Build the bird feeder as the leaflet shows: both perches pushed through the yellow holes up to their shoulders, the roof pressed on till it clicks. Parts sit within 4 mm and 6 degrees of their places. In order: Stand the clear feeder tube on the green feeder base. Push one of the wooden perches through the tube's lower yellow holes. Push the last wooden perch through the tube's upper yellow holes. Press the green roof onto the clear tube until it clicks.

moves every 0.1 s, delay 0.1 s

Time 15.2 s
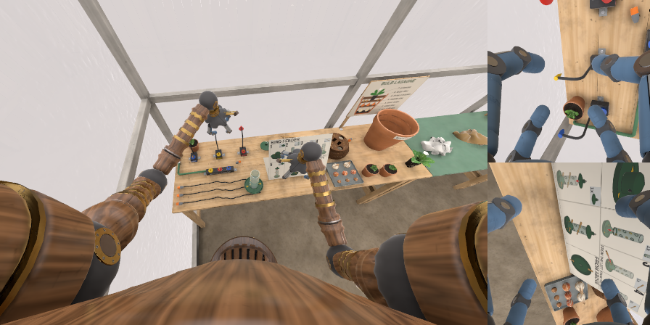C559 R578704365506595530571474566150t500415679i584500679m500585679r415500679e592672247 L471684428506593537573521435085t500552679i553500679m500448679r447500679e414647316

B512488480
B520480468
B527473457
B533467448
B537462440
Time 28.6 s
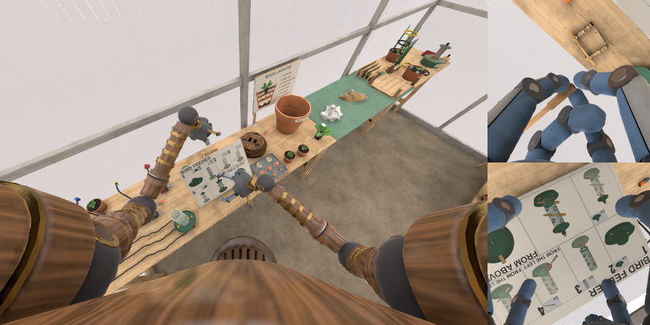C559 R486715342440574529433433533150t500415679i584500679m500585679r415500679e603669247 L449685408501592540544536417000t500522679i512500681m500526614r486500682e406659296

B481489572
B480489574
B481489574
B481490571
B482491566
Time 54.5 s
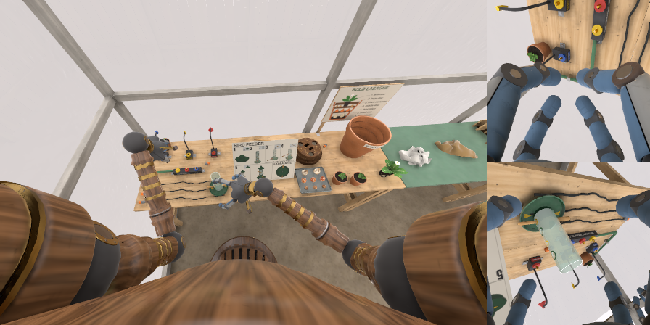C559 R483715334440575525430434529157t500415679i585500679m500592679r415500679e606667250 L392682377482588544573542446035t500527679i527500679m500472679r473500679e433675262

Rm500495500 B501500498
Rm500495500 B504498491
B508496480
B513493468
B517490457
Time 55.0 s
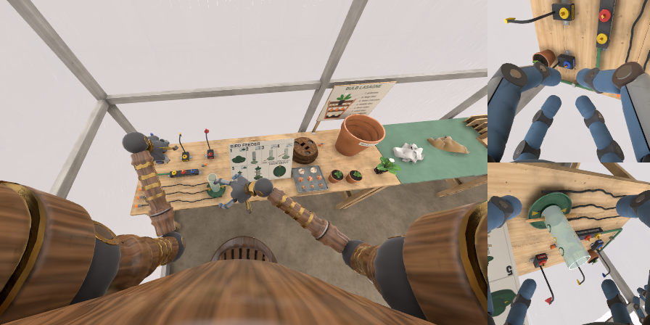C559 R483715335440576526430435529151t500415679i585500679m500585679r415500679e606668252 L392683378483588545573542446035t500527679i527500679m500472679r473500679e434675261

B521488448
B524486440
B527485433
B528484428
B529483425
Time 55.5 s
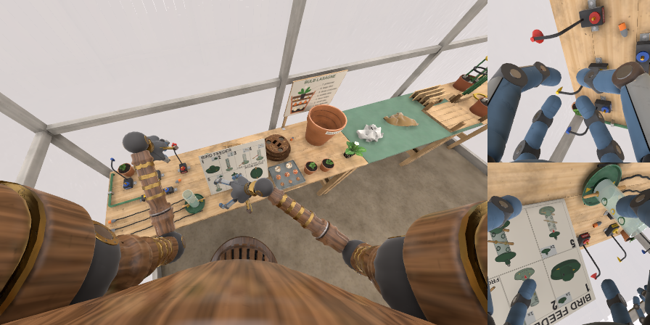C559 R483715334440576525430434529151t500415679i585500679m500585679r415500679e605667252 L392683377483588544573542446035t500527679i527500679m500472679r473500679e432675258

B529482424
B529483426
B528484429
B526485433
B523486440
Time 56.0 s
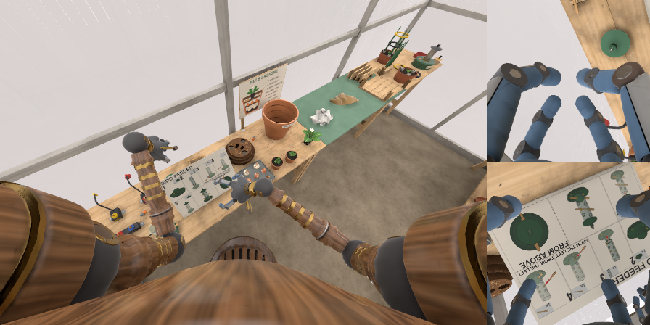C559 R483715334439575525430434529151t500415679i585500679m500585679r415500679e605667251 L392683377482588544573542446035t500527679i527500679m500472679r473500679e431675258

B520488449
B516491459
B512494469
B508496480
hold
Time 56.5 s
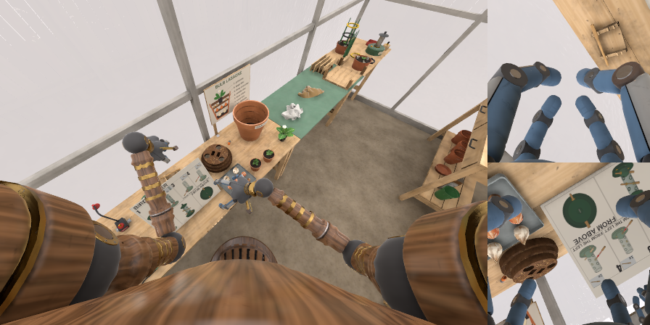C559 R483715334439575525431434529151t500415679i585500679m500585679r415500679e605667250 L392682377482588544573542446035t500527679i527500679m500472679r473500679e432675260

hold
hold
hold
hold
hold
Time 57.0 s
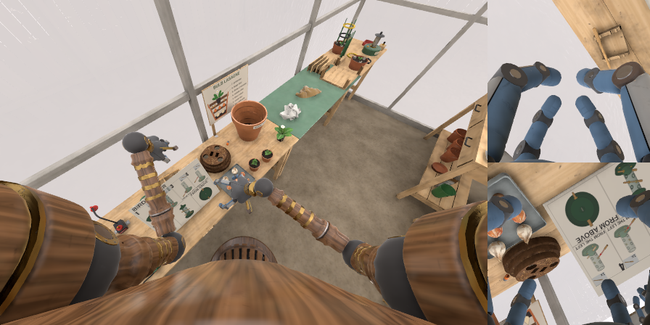C559 R483715334440575526430434529151t500415679i585500679m500585679r415500679e607667251 L392682377482588545573542446035t500527679i527500679m500472679r473500679e434675262

hold
hold
hold
Lt500495500m500509500
Lm500516493
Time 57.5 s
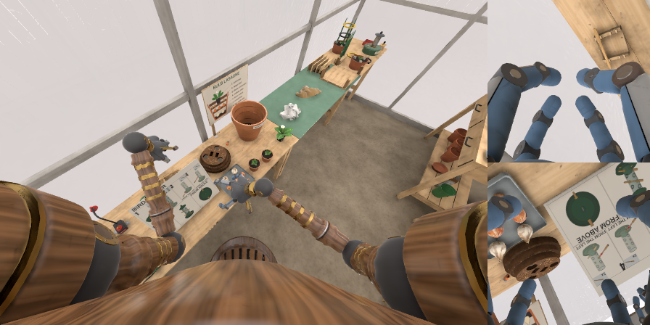C559 R483715334439575525430434529151t500415679i585500679m500585679r415500679e606667250 L392682377482588544573542446035t500527679i527500679m500472679r473500679e433675262

Lm500518490
Lm500518490
Lm500517488
Lm500516488
Lm500516487
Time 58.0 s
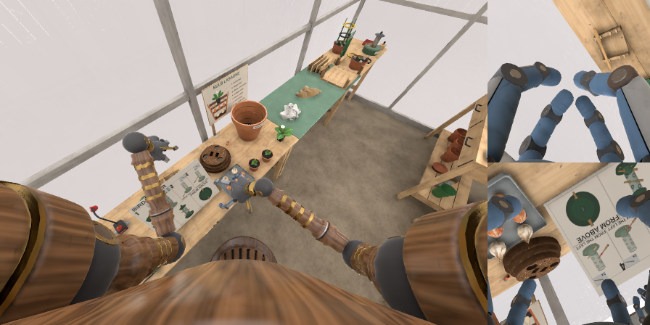C559 R483715334440575525430434529151t500415679i585500679m500585679r415500679e606667250 L392682377482588544573542446005t500522679i527500679m500498666r473500679e433675262

Lm500514486
Lm500514485
Lm500513485
Lm500512484
Lm500510484
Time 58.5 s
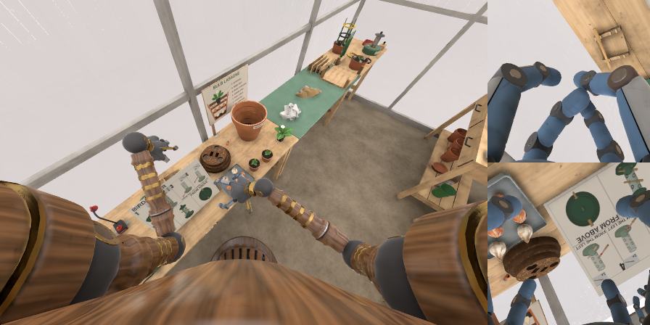C559 R483715334440575525430434529151t500415679i585500679m500585679r415500679e606667251 L392682377482588544573542446000t500522679i527500679m500519645r473500679e434675262

L501500500500499500500m500507487
L501507503498495500500m500504490
L500516506497489499500m500501492
L499526511495482497500m500501493
L499535515493477496500m500500493
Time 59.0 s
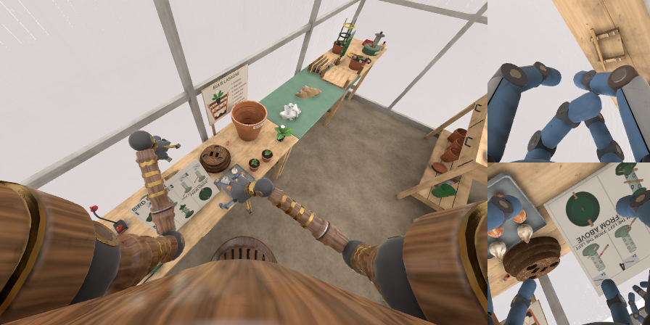C559 R483715334440575526430434529151t500415679i585500679m500585679r415500679e606667251 L392688379479590539580539454000t500522679i527500679m500527627r473500679e433675263

L499540517493474496500m500500493
L499541518493472495500m500499493
L499541518494472494500m500499493
L498541517495473493500m500499494
L498540515496473492500m500499496
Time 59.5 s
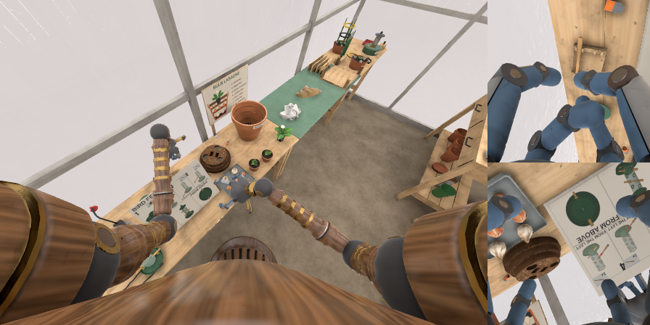C559 R483715334440575525430434529151t500415679i585500679m500585679r415500679e606667250 L391711389474596513596527496000t500522679i527500679m500526617r473500679e424670277

L498538514497472491500
L497536511498472491500m500500499e487485528
L497534508499473491500
L496536503500476492500
L496538499501481493500
